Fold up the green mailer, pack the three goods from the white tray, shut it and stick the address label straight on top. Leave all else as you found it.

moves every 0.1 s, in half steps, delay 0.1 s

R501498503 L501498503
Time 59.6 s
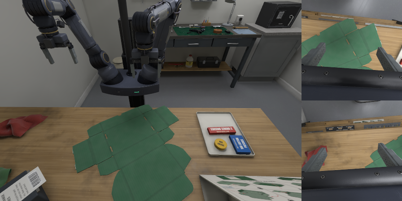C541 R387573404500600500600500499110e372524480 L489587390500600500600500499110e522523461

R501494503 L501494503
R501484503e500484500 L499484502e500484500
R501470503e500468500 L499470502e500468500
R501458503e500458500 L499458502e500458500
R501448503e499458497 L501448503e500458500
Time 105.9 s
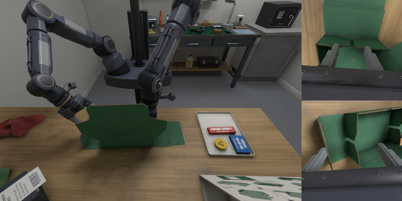C541 R431616347557582502582443503109e379525409 L494624347500600498503498400053e529517398

R511546501499500493500
R490566502500498504500
R490558502500498509500
R504544502499500506500
R512520504500500504500
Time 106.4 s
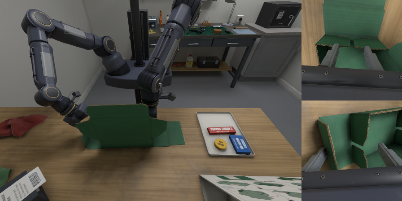C541 R430630347554584502584445503110e379532404 L494624347500600499503499400053e529517398

R514492503500500500500
R521466502501500489500
R530448502502500479500
R539444502501500462500
R546448503502498445494
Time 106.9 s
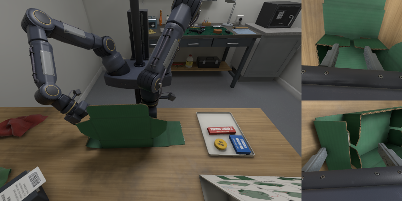C541 R436620347568573502573432502110e376531406 L494624347500600499503499400053e529517398

R543464504503498438500
R532480503501500442488
R529494506502500454500
R521502504501500467500
hold
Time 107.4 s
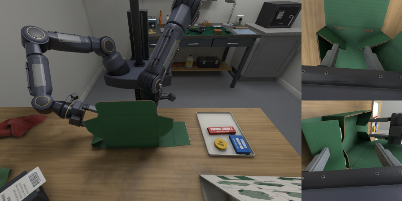C541 R440618347590544503544410502098e364548406 L494625347501600500503500400054e529517398

R507498504501500494468
hold
hold
R504498502499498497500
hold
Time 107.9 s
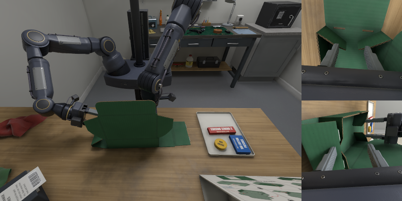C541 R441618347591541503541409502066e364549406 L494625347501600500503500400054e529517398

hold
R488508501499502524524 L504512502500498500496
R477522501499504549540 L505512503
R479534502499502558540 L510512503
R484544501499500554540 L512512504
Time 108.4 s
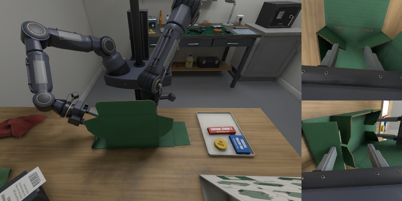C541 R436623347572569502569428502078e371538406 L495625347501600500503500400050e529517398

R491546500498500548540 L512512502
R497542501498500539500 L512512502
R502524501498500521500 L512512504
hold
hold
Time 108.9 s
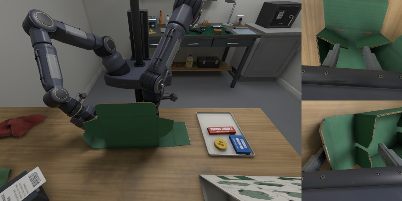C541 R435631347554584501584446502110e381531402 L496625347500600499503499400049e530517398

hold
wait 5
R503498504
hold
hold
hold
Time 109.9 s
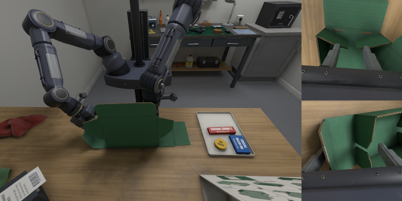C541 R436630348555584501584445502110e381531403 L496625347500600499503499400049e530517398

R511500501 L503514506
R518502500 L500514504
R518494500
R513482500 L500514504
R521464502500500491500
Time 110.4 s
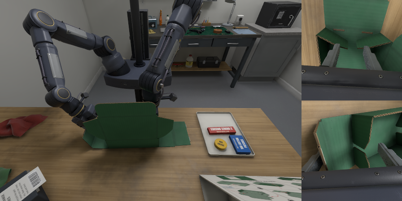C541 R438629347554584501584446502110e383529402 L496625347501600500503500400049e529517398

R526454502501500485500
R521466504500500487500
hold
hold
hold
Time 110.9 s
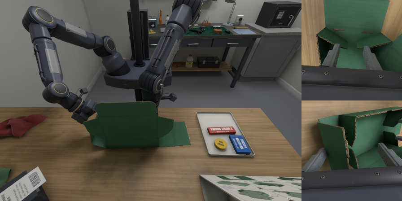C541 R441623347560580501580440502110e381528404 L495625347501600500503500400050e529517398

R514470503502500470500 L501514503
R523444503503498443496
R523446503502500436500
R528460503501500442488
R524488501500500462500e462568496
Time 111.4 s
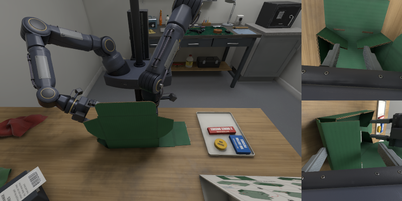C541 R446613348587548502548413501102e368541406 L495625347501600500503500400050e529517398

R520514501500500482500e482550491
R512526502501500494500
R508524502501500498468
R504514502
hold
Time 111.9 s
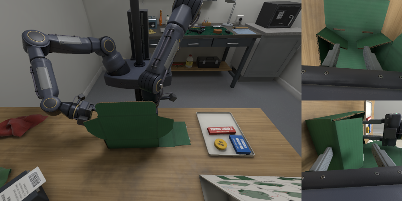C541 R448617348591541502541409501067e365549405 L495625347501600500503500400050e529517398

hold
hold
hold
R509506500499500529500
R513512500499500558494
R514514503498500569500
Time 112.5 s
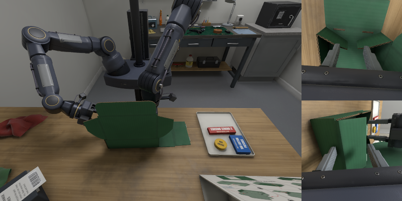C541 R449619348576565502565424501067e373539403 L495625347501600500503500400050e529517398

R510518503498500573490
R506520501497500575500
R507520499496500572495
R503522499497500571500
R501526498495500563494
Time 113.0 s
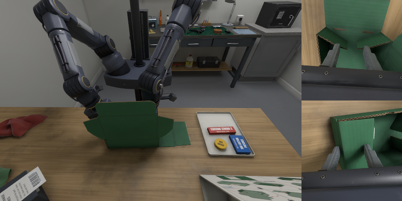C541 R451625348525597501597475502052e408518401 L495625347501600500503500400050e529517397

R494532495478502547500
R494536490460504529500
R492532480451502513500
R495526475446500504495
R498520474446500499500
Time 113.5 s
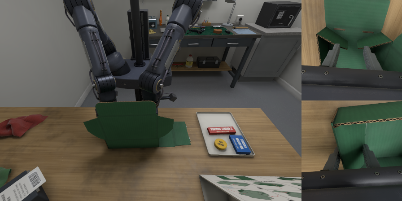C541 R449633344500594467600501502041e433514405 L495625347501600500504500400050e529517397

R499512475452500498487
R493502483469500500500
R493500492487500500489
R487500495
R490500497500500500490
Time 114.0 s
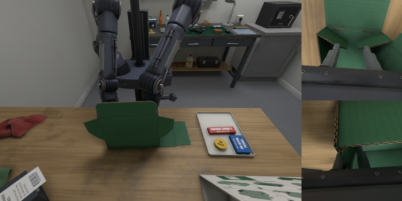C541 R447635340502584446600500503020e453517410 L495625347501600500504500400050e529517397

R490500497500500500490
R495500497499502502492
R495500497499502502493
R496500498499502502494
R496500498499502502495
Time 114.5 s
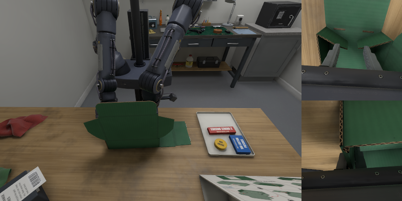C541 R446635340502584446600500503010e451517409 L495625347501600500504500400050e529517397

R498500499499502502495
R499500497499502502495
hold
hold
hold
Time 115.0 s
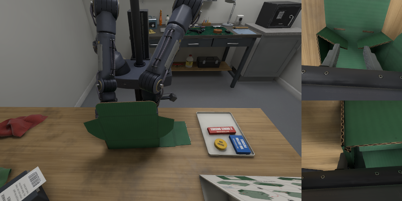C541 R446635340502584446600500503009e451517409 L495625347501600500504500400050e529517397

hold
R501504498500502500508
R501510498
R501518498
R498526499
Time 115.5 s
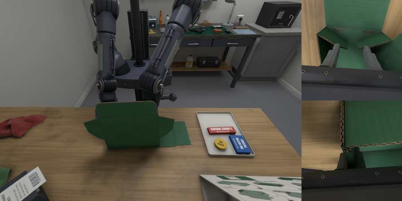C541 R446635340502584445600500503010e452517409 L495625347501600500504500400050e529517397

R498534499500502500508
R497536501
R497534501
R498536499502500501500
hold
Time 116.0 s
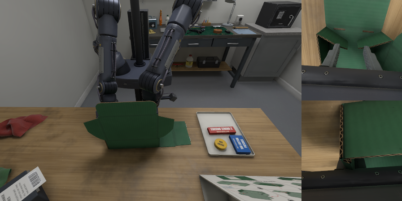C541 R446638340501585447600500502010e452519407 L495625347501600500504500400050e529517397

hold
hold
R499532497496500500509
R499534497
hold
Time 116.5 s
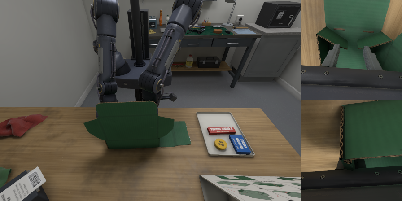C541 R446638340501585447600500503010e451519407 L495625347501600500504500400050e529517397

hold
hold
hold
hold
R501518498
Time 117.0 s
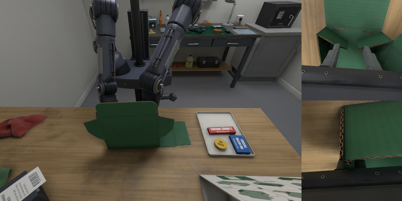C541 R446638341501585448600500503010e451519406 L495625347501600500504500400050e529517397

R503504499
R503494499
R502488501
R502490501
hold
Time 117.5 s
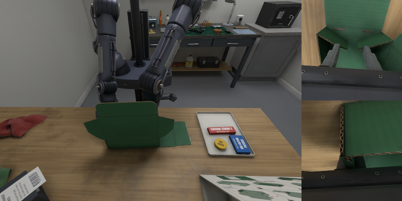C541 R446637340501584446600500502010e452518408 L495625347501600501504501400050e529517397

hold
hold
R502498501498500499525
hold
hold
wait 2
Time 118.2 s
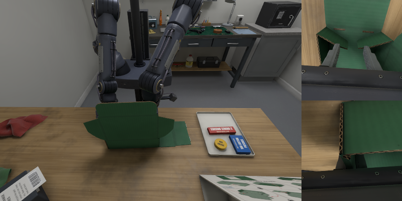C541 R446636340501584446600500503027e453518409 L495625347501600500503500400050e529517397

hold
R494500499497500510500
R488496496493500523500
R487492495489500530500
R485492494488500532500
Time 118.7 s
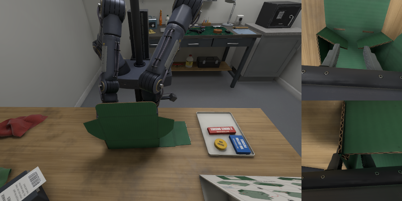C541 R445636340493582443599511503035e466523414 L495625347501600500503500400050e529517397

R488498496491500522500
R494510499
R496520500498500504500
R496528500
R497534501
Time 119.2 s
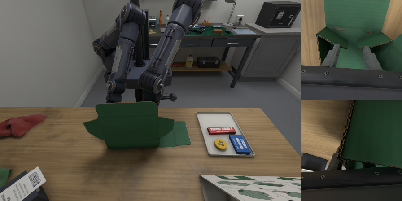C541 R443636339482577439597524502035e476529417 L495625347501600500504500400050e529517397

R497538501
R498538499
hold
R495532497
hold
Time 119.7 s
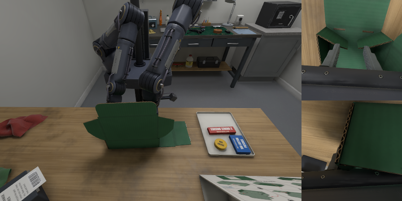C541 R444637339482579441597524503035e474528416 L495625347500600500504500400050e529517397

hold
R505510503500502482500
R513486509511502465500
R510458516524504472500
R504434522534502486500
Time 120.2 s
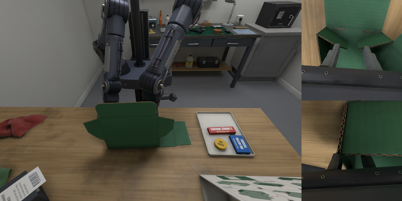C541 R445634342495587451600507502035e450515410 L495625347501600501504501400050e529517397

R507424526543500495512e347448500
R520420526556502495500e387478496
R542438524559502495500
R562484512544500493500
R564540502528500494500
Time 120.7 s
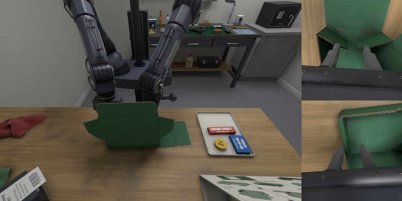C541 R456621347499600497600501502047e428512406 L495625347501600501503500400050e529517397

R537584499513500497500
R511600501 L508506502499496502500
R501578503 L529480504499484502500
R499548502 L549458505499468502540
R501534503 L554460508499448502540
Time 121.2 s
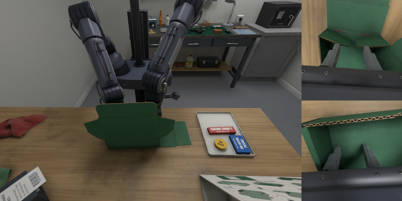C541 R458640347500600500600500502047e433525396 L503619348499600500520501402050e533514401

R501528503 L552480509500436500540
R499526502 L551494506502430501540
L551500506501430503540
L553502507501432503531
L549502505502432501500
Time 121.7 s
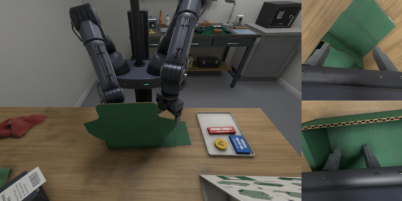C541 R458640347500600500600500502047e433525395 L516618350498600500572502430107e536510406

L547510504504432502500
L541522503502432501500
L530536502502432501500
L519550498501436503500
L512568495501452503500
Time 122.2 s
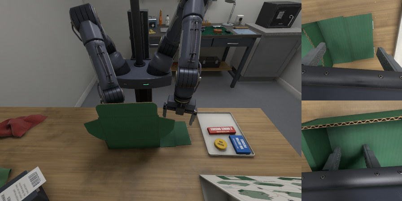C541 R458640347500600500600500502047e433526395 L525626350496600500599504488109e536512404

L507570495502470501500
L504542497500486500500
hold
hold
hold
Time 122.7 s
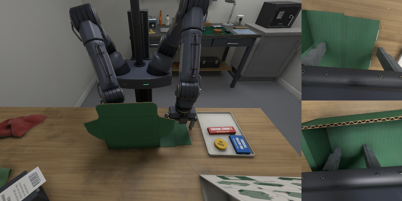C541 R458640347500600500600500502047e433526395 L526636349495600500600505502109e535517399

hold
hold
L498498499
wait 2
L499514502500498500500
L501526503
L502524501500498500500
R501528503 L500516500
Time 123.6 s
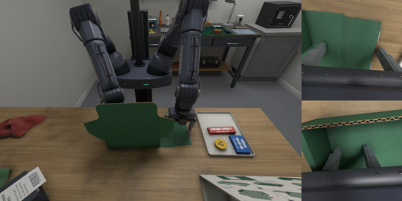C541 R458640347500600500600500502047e433526395 L526639350495600500600505503109e535519397

L494508499
R504526502 L487504500
L482502500
L482500500
L485488499
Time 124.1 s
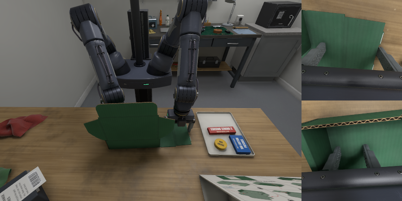C541 R458640347500600500600500502047e433526395 L525640349497600500600504504110e533519396

L484474501
L479460501499500506500
L473452500500500513500
L466446500500502527500
L460442499499502538500
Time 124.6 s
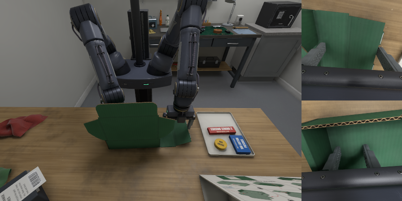C541 R458640347500600500600500502047e433526395 L523631349492600500600508504110e537514402

L451444499498500546500
L449448498498500555500
L454460498497500557500
L458472499498500553500
L462488499498500535500
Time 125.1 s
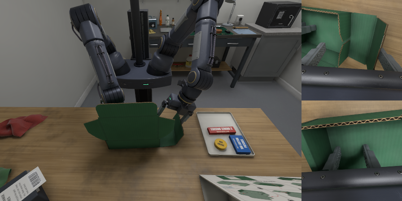C541 R458640347500600500600500502047e433526395 L512618349449586498586551503110e555517407

L471508499500500518500
L494538499501500503500
L515558501501500494500
L513542500
L504516500499500497500
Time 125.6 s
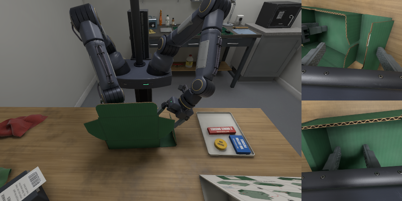C541 R458640347500600500600500502047e433526395 L510626349443582498582557503110e557522403

hold
hold
L496518500501500498500
L493530501500500496500
L488518501500500496500
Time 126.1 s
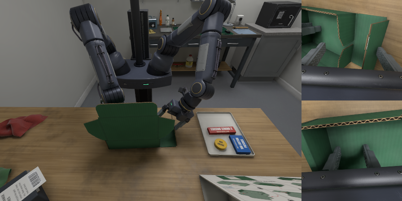C541 R458640347500600500600500502047e433526395 L510629349445583498583555503110e556523402

L484494501500500500500
L478468500499500511500
L472450501500500522500
L470440501499502542500
L468434501497502562496
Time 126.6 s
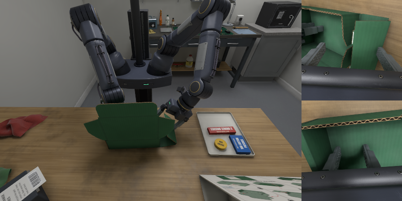C541 R458640347500600500600500502047e433526395 L508622349439579497579561503110e560522405

L463446501499502567500
L457466500497500562488
L455496499498500546500
R503528504 L466526500500500527500
L478544500
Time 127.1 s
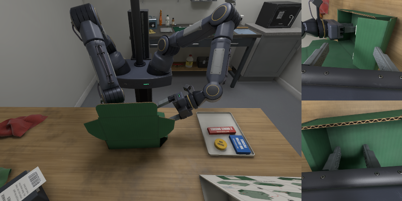C541 R458640347500600499600500502047e433526395 L502610349411545496545590501095e572533406

L484550501501500507472
L484544501
hold
hold
hold
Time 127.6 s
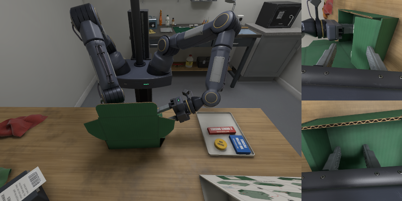C541 R458640347500600499600500502047e433526395 L501615349409541496541591501064e574537404

hold
L502502501503502490526
L517488502503502477540
L530498502502500470500
L541520503500500466500
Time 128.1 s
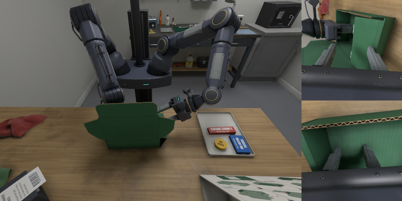C541 R458640347500600500600500502047e433526395 L505614349416554497554584502067e570530406

L539546502500500464500
L530560499502500465500
L513558500502500474500
L496542500500500487500
L482518500
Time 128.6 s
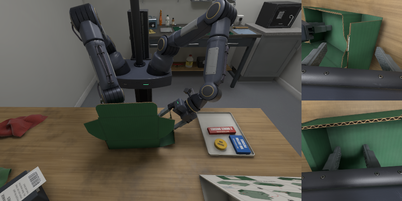C541 R458640347500600500600500502047e433525395 L511626349432573498573568503104e564528403

L473494500500500504500
L473470500500500518500
L475454501498500530500
L473454500498500535500
L470466501500500536492
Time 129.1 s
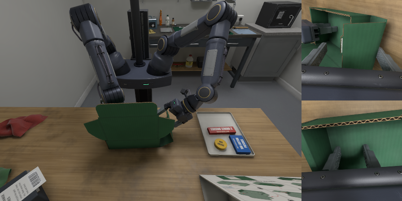C541 R458640347500600500600500502047e433525395 L505621349422563497563578502104e568530404

L471482499500500536500
L479498498499500533500
L488504498499500520500
hold
L497500501499500502500
